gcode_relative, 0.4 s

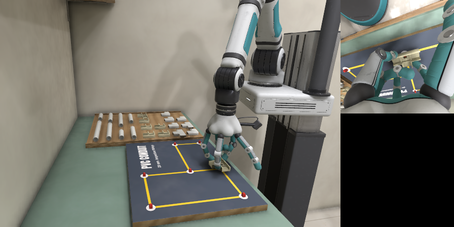R 306 362 44, 0 2 -100, 85 53 1, 43, tips 0 -12 145, 111 -36 130, 28 39 146, -18 23 146, 20 6 93. Base. Camera 468 1034 387, 1 -96 -28, -100 -1 3

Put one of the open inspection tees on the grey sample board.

G91 G1 X-0.3 Y0.8 Z-9.5 A0.0 B0.0 C0.0 S28.4
